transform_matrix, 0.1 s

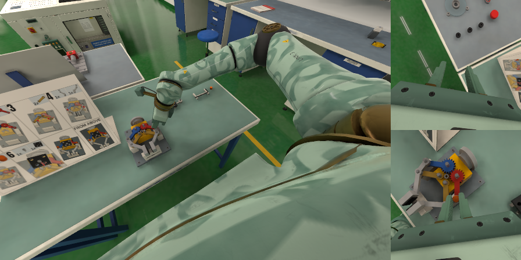R 492 -63 83, 21 41 -89, 89 -47 -1, 15. L 279 596 230, 29 36 -89, 79 -61 1, 44. Base. Camera 120 -37 529, 47 -29 -83, -52 -85 0
right matrix: 0.417 0.885 0.206 0.492 0.783 -0.465 0.414 -0.063 0.462 -0.011 -0.887 0.083; gripper: 0.015
left matrix: 0.542 0.790 0.286 0.279 0.705 -0.613 0.357 0.596 0.457 0.008 -0.889 0.230; gripper: 0.044
base: 0.000 0.000 0.000

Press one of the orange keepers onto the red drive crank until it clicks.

right matrix: 0.418 0.885 0.206 0.492 0.783 -0.466 0.412 -0.063 0.460 -0.011 -0.888 0.086; gripper: 0.000
left matrix: 0.542 0.790 0.286 0.279 0.705 -0.613 0.357 0.597 0.458 0.008 -0.889 0.231
